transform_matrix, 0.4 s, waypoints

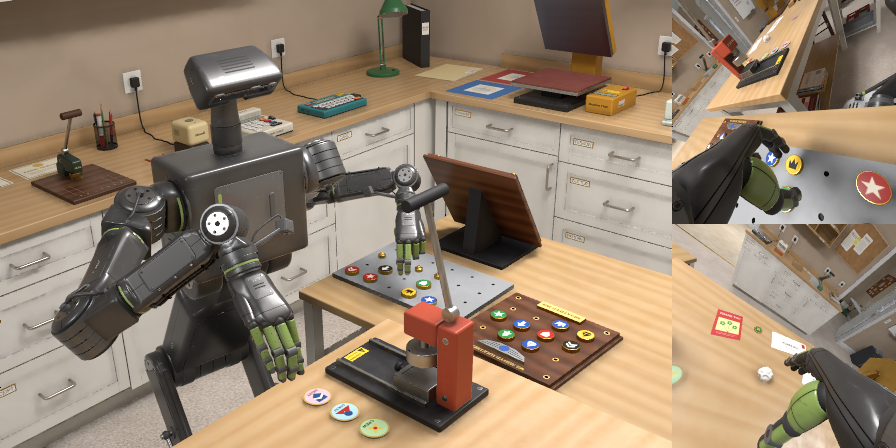R 504 -204 1115, 0 0 -100, 100 0 0, 96, tips 15 -12 123, 21 106 124, 4 106 125, -13 107 122, -28 104 102. L 51 456 887, 0 0 -100, -79 62 0, 51, tips 15 -14 124, 24 -80 125, 7 -80 126, -10 -40 66, -21 -39 60. Base. Camera 1467 -764 1822, -75 53 -40, 59 80 -4
right matrix: 0.000 1.000 -0.002 0.504 1.000 0.000 0.000 -0.204 0.000 -0.002 -1.000 1.115; gripper: 0.096; thumb: 0.015 -0.012 0.123; index: 0.021 0.106 0.124; middle: 0.004 0.106 0.125; ring: -0.013 0.107 0.122; little: -0.028 0.104 0.102
left matrix: -0.618 -0.786 -0.004 0.051 -0.786 0.618 0.002 0.456 0.000 0.004 -1.000 0.887; gripper: 0.051; thumb: 0.015 -0.014 0.124; index: 0.024 -0.080 0.125; middle: 0.007 -0.080 0.126; ring: -0.010 -0.040 0.066; little: -0.021 -0.039 0.060
base: 0.000 0.000 0.000

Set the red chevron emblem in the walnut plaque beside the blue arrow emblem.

right matrix: 0.000 1.000 -0.002 0.503 1.000 0.000 0.000 -0.205 0.000 -0.002 -1.000 1.115
left matrix: -0.709 -0.705 0.004 -0.109 -0.705 0.709 0.002 0.418 -0.004 -0.001 -1.000 0.873; thumb: 0.015 -0.015 0.124; middle: 0.007 -0.081 0.126; little: -0.022 -0.039 0.060
